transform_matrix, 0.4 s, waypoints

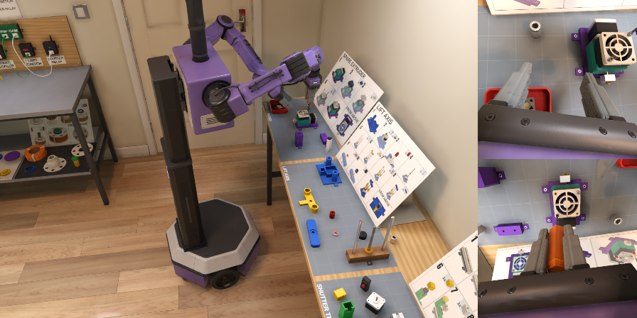R 541 -4 158, 0 0 -100, 9 100 0, 20. L 499 126 69, 62 -27 -73, -40 -92 0, 70. Base. Camera -204 -1418 1119, 20 74 -64, 95 -30 -5
right matrix: -0.996 0.089 -0.001 0.541 0.089 0.996 0.004 -0.004 0.001 0.003 -1.000 0.158; gripper: 0.020
left matrix: 0.674 -0.399 0.622 0.499 -0.292 -0.917 -0.272 0.126 0.679 0.001 -0.735 0.069; gripper: 0.070
base: 0.000 0.000 0.000

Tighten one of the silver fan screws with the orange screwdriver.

right matrix: -0.993 0.116 -0.001 0.541 0.116 0.993 0.003 -0.005 0.001 0.003 -1.000 0.153; gripper: 0.000
